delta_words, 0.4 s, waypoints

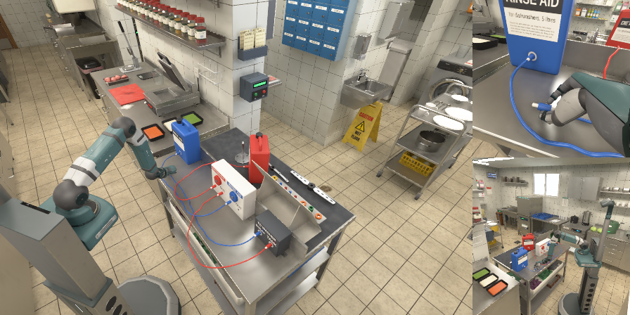R -425 1124 1194, -27 83 49, 86 -2 52, 10, tips 17 29 125, 15 64 125, 6 43 74. Base. Camera 1138, 0 64 77, 100 -1 0

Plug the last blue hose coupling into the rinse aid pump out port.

R right 2 down 2 tipaway 0 close 10t498507499i500493500m500500499 B500500500
